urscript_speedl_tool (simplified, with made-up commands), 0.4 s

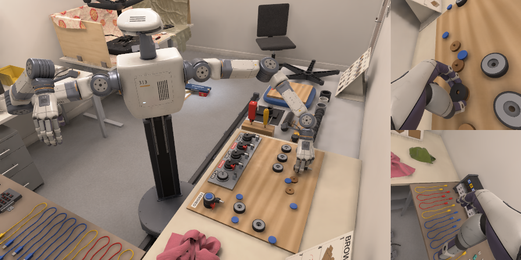R -504 543 788, 0 100 0, 25 0 -97, 96, tips 15 -12 123, 21 106 124, 4 106 125, -13 107 122, -28 104 102. L 438 930 969, 0 100 0, 26 0 97, 32, tips 15 -23 124, 24 -70 125, 7 -70 125, -10 -40 61, -21 -40 55. Base. Camera 959, -3 58 81, 100 5 0

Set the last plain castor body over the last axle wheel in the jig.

right: speedl(in_tool([0.000, 0.000, 0.000, 0.00, 0.00, 0.00]), a=5)
right: rq_move(0)
right: set_thumb([0.000, 0.000, 0.000])
right: set_index([0.000, 0.000, 0.000])
right: set_middle([0.000, 0.000, 0.000])
right: set_ring([0.000, 0.000, 0.000])
right: set_little([0.000, 0.000, 0.000])
left: speedl(in_tool([0.000, 0.000, 0.000, 0.00, 0.00, 0.00]), a=5)
left: rq_move(210)
left: set_thumb([0.001, 0.003, 0.000])
left: set_index([-0.001, -0.002, 0.002])
left: set_middle([-0.002, -0.003, 0.002])
left: set_ring([0.000, -0.002, -0.006])
left: set_little([-0.001, -0.003, -0.006])
set_base([0.000, 0.000, 0.000])
